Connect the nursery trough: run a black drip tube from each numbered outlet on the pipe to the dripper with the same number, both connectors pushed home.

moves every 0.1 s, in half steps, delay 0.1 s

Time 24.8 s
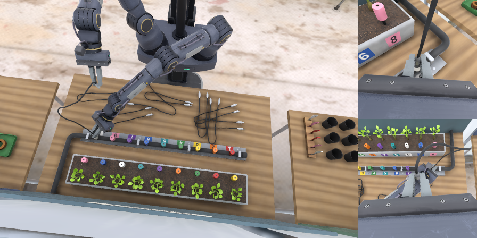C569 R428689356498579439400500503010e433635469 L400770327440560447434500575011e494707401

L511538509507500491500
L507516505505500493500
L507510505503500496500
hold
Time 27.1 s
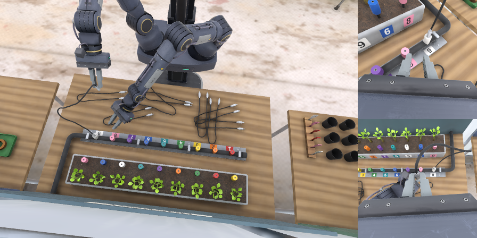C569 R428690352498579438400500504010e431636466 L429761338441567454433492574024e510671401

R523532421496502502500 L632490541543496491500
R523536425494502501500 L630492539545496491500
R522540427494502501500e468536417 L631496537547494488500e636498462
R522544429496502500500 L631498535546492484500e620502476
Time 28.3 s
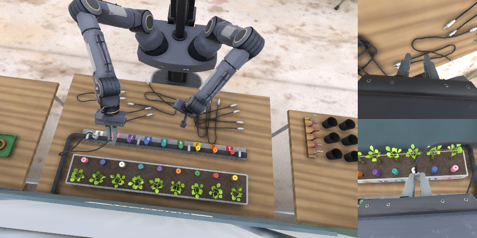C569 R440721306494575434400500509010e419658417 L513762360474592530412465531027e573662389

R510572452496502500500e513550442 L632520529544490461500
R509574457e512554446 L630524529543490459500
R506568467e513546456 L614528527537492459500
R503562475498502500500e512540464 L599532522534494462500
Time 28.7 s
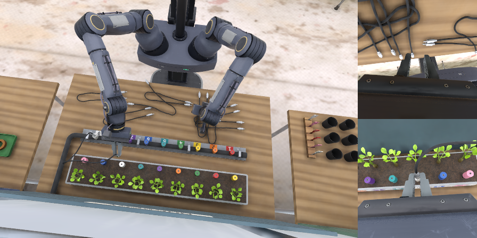C569 R443737294493574433400500510010e422668404 L541766367494582557403483515027e575667385

R502548484 L570532516523498473500
R501534492 L541530509511500489500
R500516498 L521520506
L506510503
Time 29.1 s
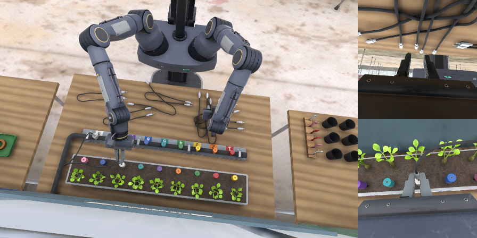C569 R443748290492573432401500511010e424675399 L557773370507571571401500510027e574676380

L500502502
hold
hold
hold
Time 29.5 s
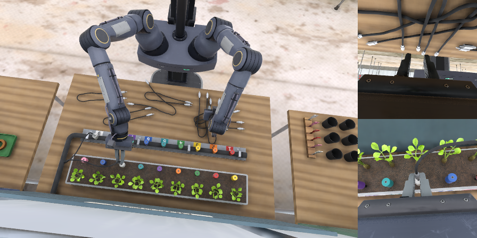C569 R443749290492573432401500511010e424675398 L558774370507570571401500510027e574676379

hold
R498498504 L496498502
hold
hold
hold
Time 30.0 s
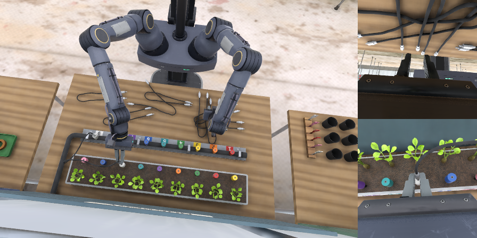C569 R443749290492573432401500511010e424675399 L558774370507571571401500511027e574676379

R500510500
R502522498
R502522498
R500518502
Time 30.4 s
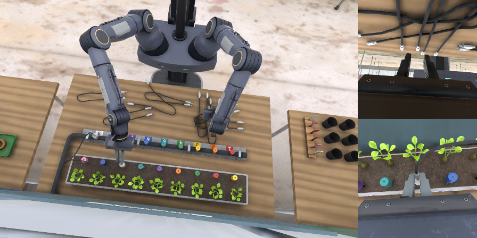C569 R443752290492573432401500511010e424676398 L558774370507571571401500511027e574676379

R499516506
R501520506502500500500
R501518506 L500500502
hold
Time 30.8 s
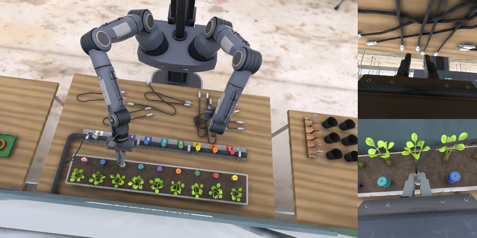C569 R443754290492573432401500511010e425677397 L558774370507571570401500510027e574676379

hold
hold
R501524508506500499500
R501536510508500499500
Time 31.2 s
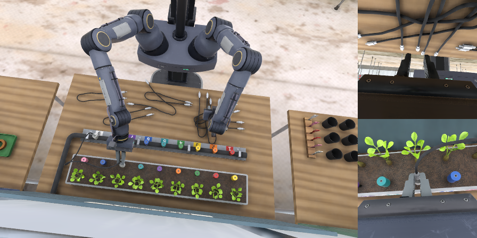C569 R443755290492573432401500511010e425677397 L558774370507571571401500510027e574677379

R501550512510500499500
R502560514512500499500
R502560514
R501552512
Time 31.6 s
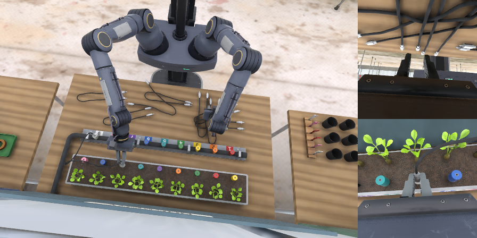C569 R443757290492572431401500511011e425678396 L558774370507571570401500511027e574677379

R501526508508500499500
R500510504506500499500
R500506504
hold
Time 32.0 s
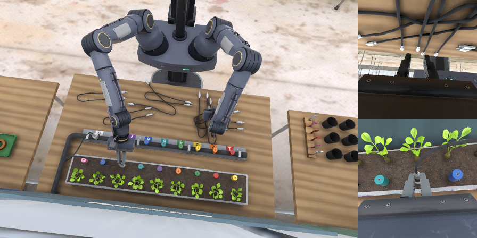C569 R443757290492573432401500511011e426678396 L558775370507570571401500510027e574677379

hold
hold
hold
hold
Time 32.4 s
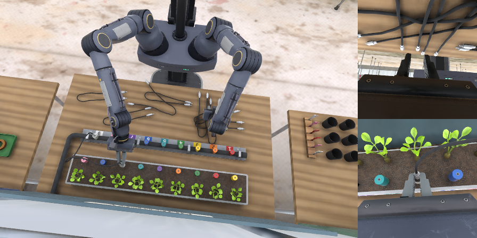C569 R443757290493574433401500511011e425678396 L558774370507571571401500510027e574676379

hold
hold
R500500502500500500500 L503508522500498498497
R500496502500500500513 L505520544500498498494
L507532556
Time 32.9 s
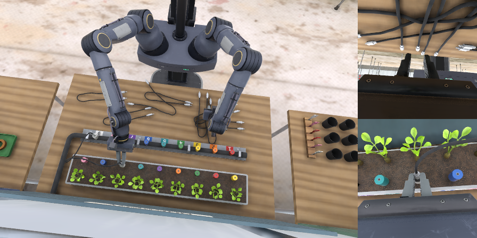C569 R443757290493574433401500511011e425678396 L558775372507570571401500510027e574676380

L507538560498498500500
R500496502 L506536548
L504530532
L500524518
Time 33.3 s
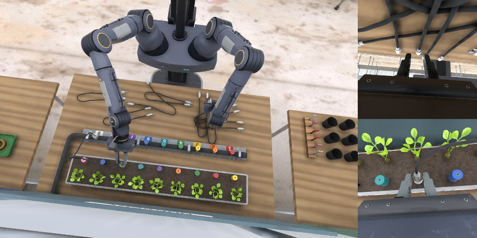C569 R443757290493574433401500511024e425678396 L559783383507571570400501509021e576676380

L499516510500500500479
L499508506
L497502504
hold
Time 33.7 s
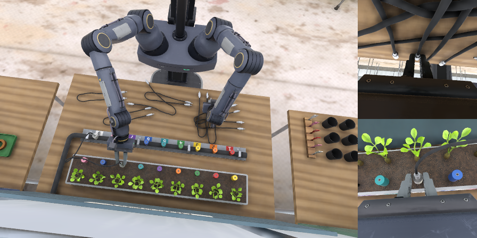C569 R443757290493574433401500511024e425678396 L559786385507571570400501509010e576678379

hold
hold
L498474496496500502500
L496442486491500507500e517456528
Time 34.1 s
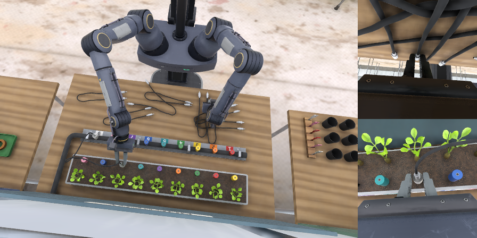C569 R443757290493574433401500511024e425678396 L559786386507571570400501509009e576678379

L498414464483502512500e526436545
R501494506 L497402444476504515500e525432555
R503478524 L496400430470506516500
R506456550e486456534 L495402426468506516500
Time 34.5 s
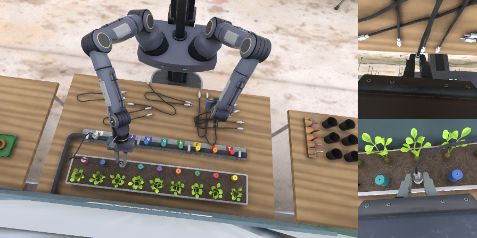C569 R443756290493574433401500511024e425678396 L558770378502579561401494511009e581665389

R513438579 L495402424468506518500
R522432600500496498500 L495404422466508518500
R537440610505478493500 L497404424464508516500
R550454615510460487500 L499400426461508515500
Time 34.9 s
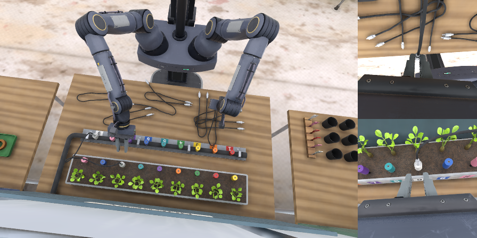C569 R446745305494573432400500510024e423663408 L557749361494591540403485518009e584654400

R565472605510446483500e422502574 L500400434461510515500
R580482593510438479506 L503396437459510515500
R593488584505434475500 L506390445459510513500
R604492576501434474511 L509386455457510513500
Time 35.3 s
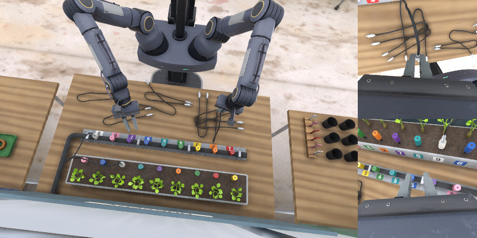C569 R459738328525577441404512474024e409661424 L557727346485598512407481530009e587647411

R613494569497436476500 L514382468455510511500
R616496561491440479515e456602467 L520382484457510509500
R623500556488446481500 L526380501457510507500
R623502548486456486519 L533384520461508507500
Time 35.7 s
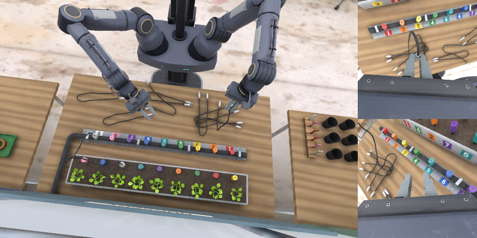C569 R482737343561569461429525434024e396679423 L560701338476596482411486543009e589641426

R628502545483466494500 L541392539464506506500
R628502539480474502503 L547400555468506504500
R629500537477478507500 L553412572474506503500
R625500531477482509500e601440448 L554426580482504502500
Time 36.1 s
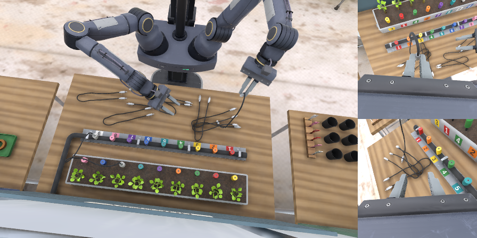C569 R510738352573562472452518414044e403683410 L569677345471586458414496550009e589636448

R616500526481484508500 L552440578490502501500
R593498519485488506500 L542456567
R570498512488492503500 L532470553
R543498509 L520484536
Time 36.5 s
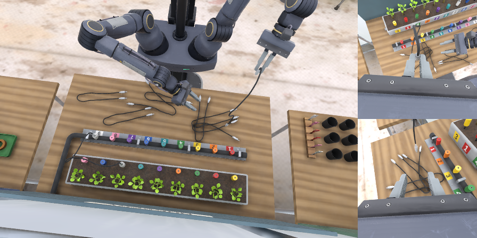C569 R534738358573562472462503408044e424671401 L579664361470582451415500552009e585636465

R519498504498500500500 L508492519
R504498502 L501496508
hold
hold
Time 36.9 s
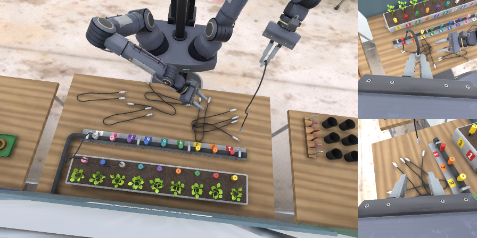C569 R541738359573562471463500407044e432667400 L582662366470582451415499552009e584636468

hold
hold
R498500502
hold
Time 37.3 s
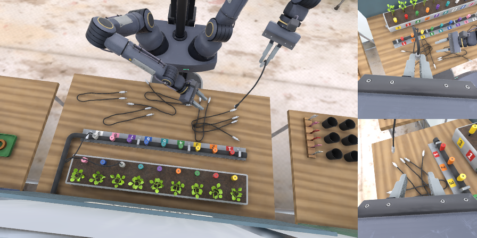C569 R541738359573561471463500407044e432667400 L582662366470582451415499552009e584636468

R498500502
hold
hold
hold
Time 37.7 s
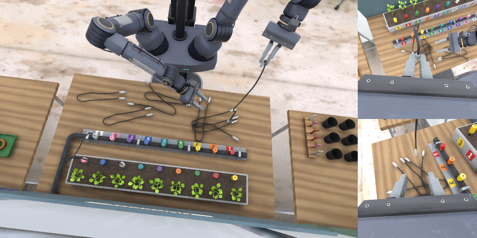C569 R540738359573561471463500407044e432667400 L582662366470582451415499552009e584636468

hold
hold
hold
hold
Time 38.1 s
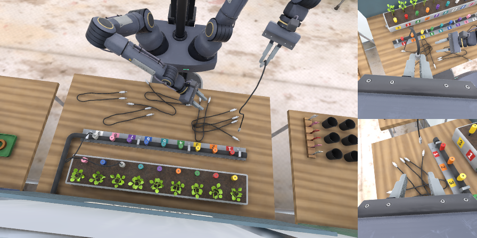C569 R540738359573561471463500407044e432667400 L582662366470582451415499552009e584636468

hold
hold
hold
hold
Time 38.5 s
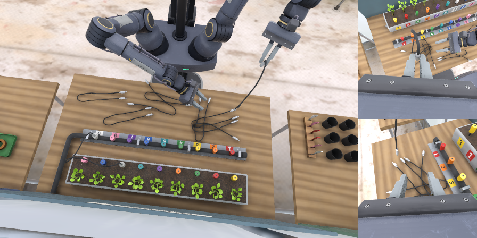C569 R540738359573561471463500407044e432667400 L582662366470582451415499552009e584636468

hold
hold
hold
hold
